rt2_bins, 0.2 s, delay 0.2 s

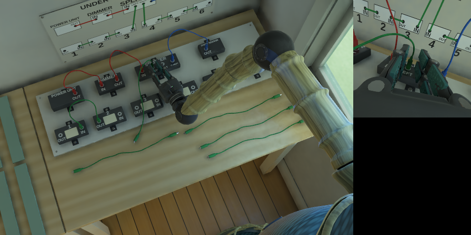R 919 -51 80, 100 0 -7, 0 -100 0, 24. Camera 224 287 1571, 30 -19 -94, -53 -85 0

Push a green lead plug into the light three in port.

0 100 142 138 143 156 111 200
